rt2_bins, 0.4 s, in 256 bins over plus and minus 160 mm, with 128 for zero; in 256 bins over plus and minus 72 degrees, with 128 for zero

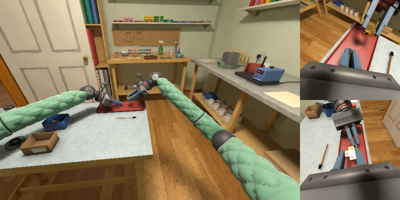R 871 42 72, -5 83 -56, 99 14 10, 30. L 887 116 25, 28 -77 -57, -94 -35 0, 10. Camera 155 -8 463, 86 -10 -50, -11 -99 0

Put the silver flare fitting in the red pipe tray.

0 130 126 125 127 135 127 253 128 128 125 128 128 128 195
